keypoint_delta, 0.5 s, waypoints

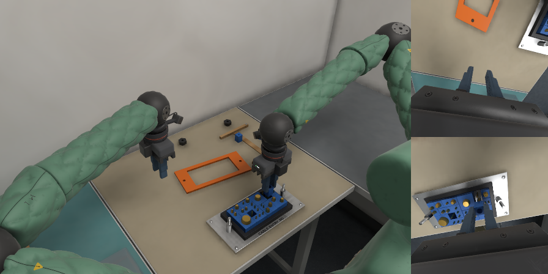R 178 768 756, 0 100 0, 80 0 60, 20. L -139 700 755, 0 100 0, 60 0 -80, 29. Camera 1653, -1 61 79, 100 1 0

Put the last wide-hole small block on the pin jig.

R501519500514499511482500487 L499500500502501501501501500
